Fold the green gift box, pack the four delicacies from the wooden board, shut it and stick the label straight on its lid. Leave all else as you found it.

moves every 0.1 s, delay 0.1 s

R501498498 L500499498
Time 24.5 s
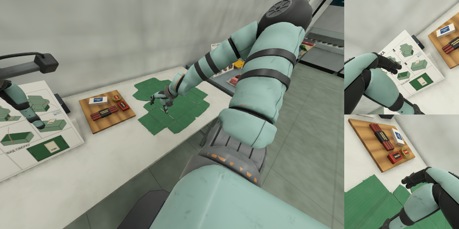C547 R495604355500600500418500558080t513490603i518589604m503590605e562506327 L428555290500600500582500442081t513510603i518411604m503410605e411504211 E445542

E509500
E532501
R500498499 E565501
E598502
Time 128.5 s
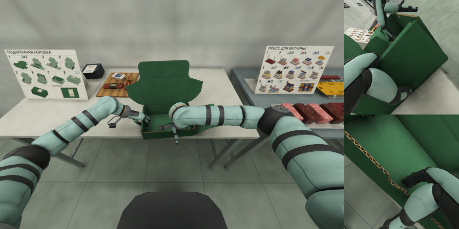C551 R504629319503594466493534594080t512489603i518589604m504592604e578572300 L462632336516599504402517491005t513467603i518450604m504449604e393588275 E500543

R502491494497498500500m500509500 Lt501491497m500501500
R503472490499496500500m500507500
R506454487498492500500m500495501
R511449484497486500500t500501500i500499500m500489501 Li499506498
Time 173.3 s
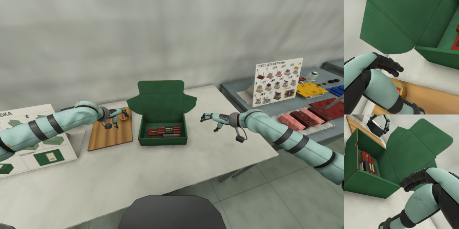C548 R546617335472594520423466554070t512497605i518580606m503581605e622583258 L429622346503600505462506408072t512503604i518418606m504418605e375567265 E500543

L481500550501507500500
L491505552500505501500
L497512545501504501500
L500523526
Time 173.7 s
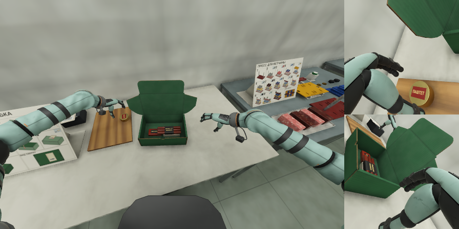C549 R546617335472594520423466554070t512497605i518580606m503581605e622583258 L420624366504600505453506412073t512503604i518418606m504418605e382569274 E500543

L501530508501501501500
L502520500
L502506498
hold
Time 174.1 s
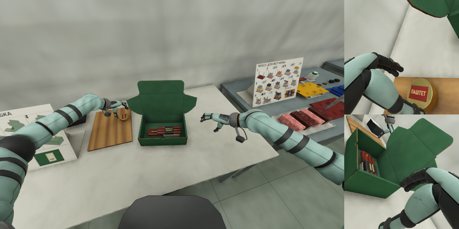C549 R546617334472594520423466554070t512497605i518580606m503581605e622583258 L420633371504600506452507413073t512503604i518418606m504418605e389576279 E500543

hold
hold
hold
hold
L501498499
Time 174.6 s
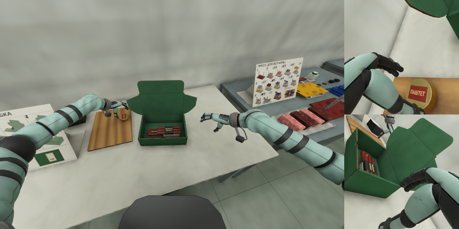C549 R546617335472594520423466554070t512497605i518580606m503581605e622583258 L420633371503600506452507413073t512503604i518418606m504418605e389576279 E500543

hold
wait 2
L500506498
L500514498
L500516499
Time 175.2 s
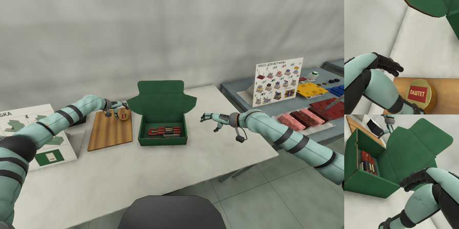C549 R546617335472594520423466554070t512497605i518580606m503581605e622583258 L421635371503600506452507413073t512503604i518418606m504418605e389577280 E500543

L500515499t500497500i500502500m500503500
L500513498t500491500i500507500m500508500
L499509498t500488500i500511500m500512500
L500506499t500493500i500506500m500506500
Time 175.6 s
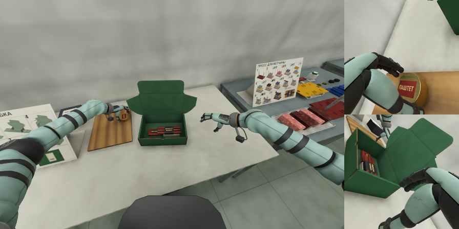C549 R546617335472594520423466554070t512497605i518580606m503581605e622583258 L421641371503600506452507413069t513502605i518420606m504420605e392581280 E500543

L500504499t500496500i500501500m500501500
L500502499t500493500i500502500m500501500
Lt501490500i500504500m500502500
hold
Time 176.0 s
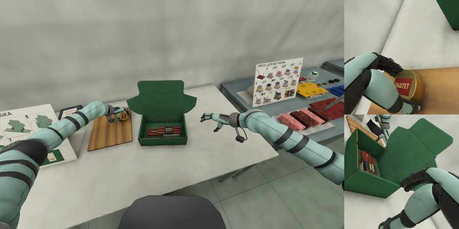C549 R546617335472594520423466554070t512497605i518580606m503581605e622583258 L420645371503600506452507413054t513493605i518427606m504427605e393582280 E500543

Lt501490499i499507499m500506499
L500497499t500490499
L500488498
L500475498i500506500
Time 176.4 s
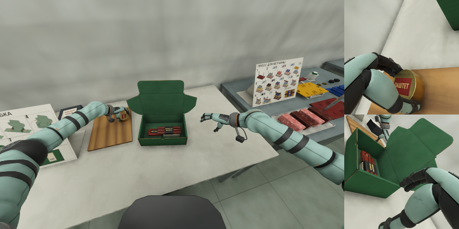C549 R546617335472594520423466554070t512497605i518580606m503581605e622583258 L420644371503600506452507413052t513492604i518428605m503428605e393582280 E500543

L500458498t500489499e488476501
L501446495
L502454476500498500500
L504470456499496500500
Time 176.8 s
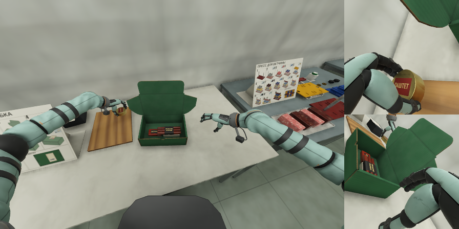C549 R546618335472594520423466554070t512497605i518580606m503581605e622583258 L421626369503600507452507412052t513492604i518428605m503428605e387573279 E500543

L509483445499495499500
L516491444499493499500
L532496457499489500500
L548497474499486500500
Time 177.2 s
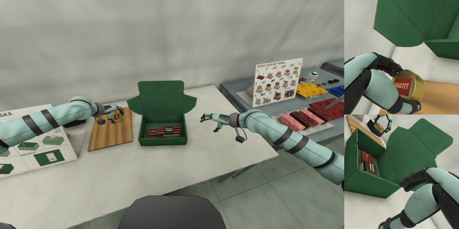C548 R546618335472594520423466554070t512497605i518580606m503581605e623583258 L426620347502600506462507408052t513492604i518428605m503428605e375563265 E500543

L558497490500484499500
L561498499500483499500
L562498502500482500500
L559500502500483500500
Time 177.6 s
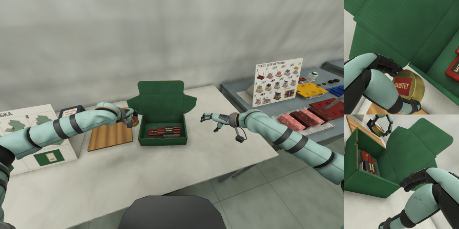C549 R546618335472594519423466554070t512497605i518580606m503581605e622583258 L451620343501600506485506401052t513492604i518428605m503428605e382572274 E500543

L546513501500487500500
L530529499500491500500
L514540499501495500500
L503543499t500492500i500505500m500504500
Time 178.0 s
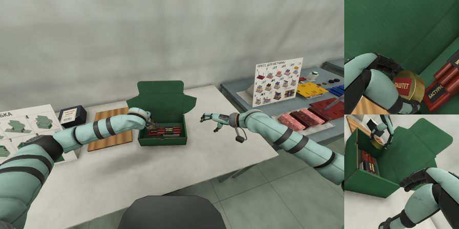C549 R546618335472594520423466554070t512497605i518580606m503581605e622583258 L469629344499600506503506400052t513492604i518428605m503428605e400584285 E500543

L498532498t500497500i500502500m500501500
L498517498t500501500i500499500m500499500
L499508499t500501500i500498500
L499505499t500502500i500498500m500498500
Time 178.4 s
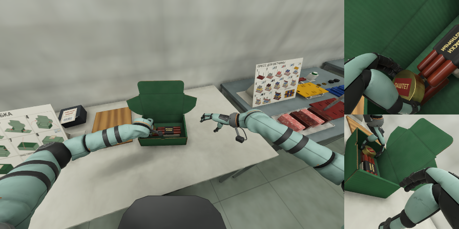C549 R546618335472594520423466554070t512497605i518580606m503581605e622583258 L469641344499600507504507400055t512494604i518427605m503427605e404591283 E500543

L499502499t500502500i500497500m500497500
Lt500506500i500495500m500494500
Lt500507500i500494500m500494500
Lm500496500
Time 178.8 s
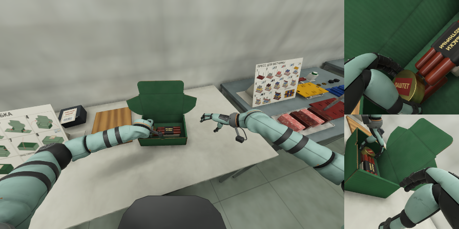C548 R546618335472594520423466554070t512497605i518580606m503581605e622583258 L469642344499600507504507400063t512498604i518423605m503422605e404592283 E500543

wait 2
L499499499
L498499499
Li499500500
hold
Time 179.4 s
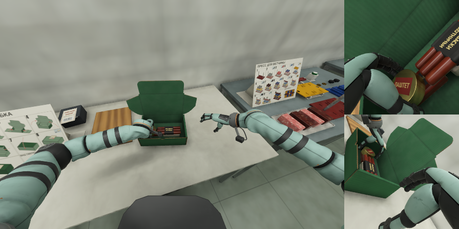C549 R546618335472594520423466554070t512497605i518580606m503581605e622583258 L469643344499600507504507400070t512502604i518420605m503420605e404592282 E500543

hold
R482480504506505505500t500498500i500503500m500502500 L499502497499511500500t500504500i500496500m500495500e492490502
R465463510512510511500t500497500i500504500m500504500 L499505496497521500500t500502500i500498500m500497500
R459456512514511513500t500497500i500504500e476533508 L498506495497525500500t500507499i500494499m500493500
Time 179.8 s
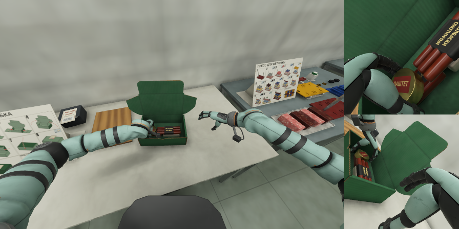C549 R540612337468591527428459556073t512496605i518582606m503582605e621584258 L468644344500600506493506400075t512504604i517417605m503417605e402590283 E500543

R459456512514511513500t501497500m500503500e464544509 L498506496497523500500i500494499m500494500
R459456513514512513500t501497500i500502500m500503500 L499508497498514500500
R460457513515512513500t500497499i500503499m500504500 L500509498499505500500
R460457512515512513500t500497499 L501509499
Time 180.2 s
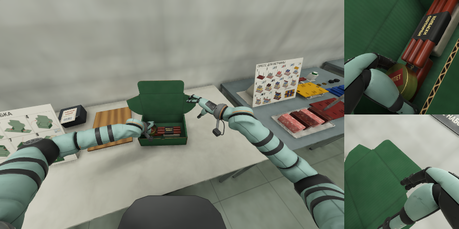C549 R523593343458576550448435555080t513493604i518585606m503586606e607601263 L469647343500600502467502406081t512510603i518410604m503411605e398585283 E500543

R460459514514511513500 L501506501
R463469521511509510500i500502499m500502499 L500503500
R467480529507506506500m500502500 Lt501500500m501499500
R473491535t500499500m500501500 L500502500m501499500
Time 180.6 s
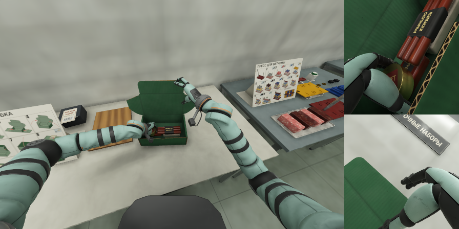C548 R507578353456558568468419549080t513490603i518587605m503589605e579613269 L469649343500600503466503406081t512510603i518411604m503411605e399586283 E500543

R478499537502501501500i500503499
R483506531502500501500 L500502500499500500500m500499501
R487512523503500501500 Lm500498501
R493517514504500502500
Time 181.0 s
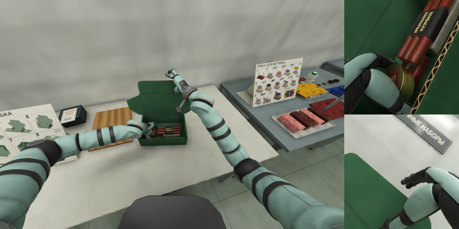C548 R497578367455555571471416546080t513489603i518588605m503590605e568610278 L469649343501600503466503406081t513511603i518411604m504412605e399586283 E500543

R497519507505500503500 L500502499
R500515500507500504500 Lm500497500
R499508495509500505500
R499507493509500506500 Lm500497500
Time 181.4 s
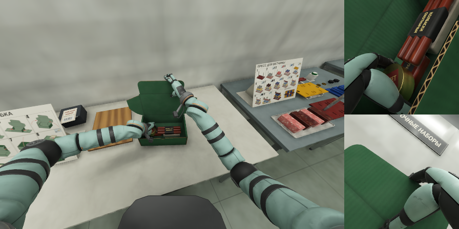C548 R496584369452545575476411538080t513489603i518591603m503590605e564612275 L469649343501600503466503406081t513511603i518411604m504411605e399587283 E500543

R498508492509500506500 Lm500497500
R497509491507501504500i500495502
R496509488505501502500i500493503 Lm500497500
R494509487502500501500i500490504
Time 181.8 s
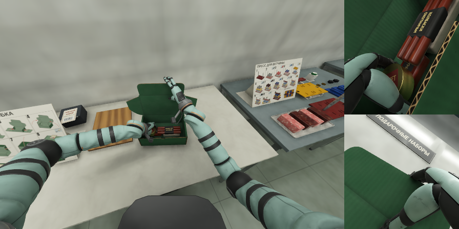C548 R494585365450532580483405527080t513489603i518596601m503590605e560617269 L469649344501600503466503406081t513510603i518411604m503411605e399587284 E500543

R493510486i500488505
R492511486501500499500i501486505
R492512488i501484506
R494511494i502482507 Lm501499500
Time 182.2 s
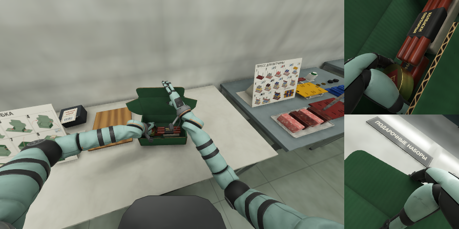C548 R492586358449529581485404525080t513489603i516597600m503590605e557621263 L469649344500600503466503406081t512510603i518411604m503409605e399587284 E500543

Ri502481507
Ri502480507 Lt501500499
Ri502480506 Lm501500501
Ri501484504 Lm501500501
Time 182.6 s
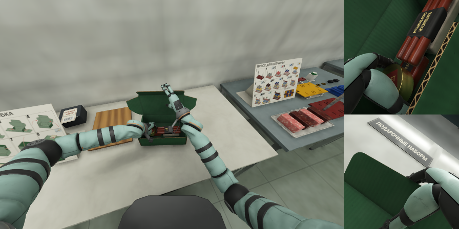C548 R491588357449530581485404525080t513489603i518587605m503590605e556622260 L469649344501600502466503406081t512511603i518411604m503409605e399587284 E500543

Ri501490502 Lt501498500m501500501
Ri501495501 Lt501497501
Ri501498501 Lt500500501
Ri500501500 Lt500500501
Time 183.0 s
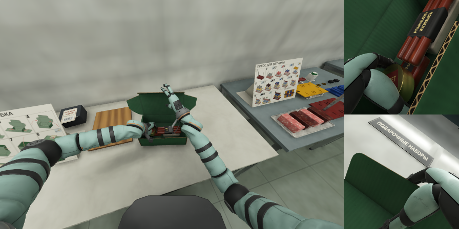C548 R491588357449530581484405525080t513490603i518580607m503590605e556622260 L469649344501600503466503406081t513509603i518411604m504410605e399587283 E500543

R499502501500500500500i500501500 Lm500501500
R499508499502500501500i500501500
R498516496504500502500i500501500
R498520496505500503500i500501500 Lt500499500
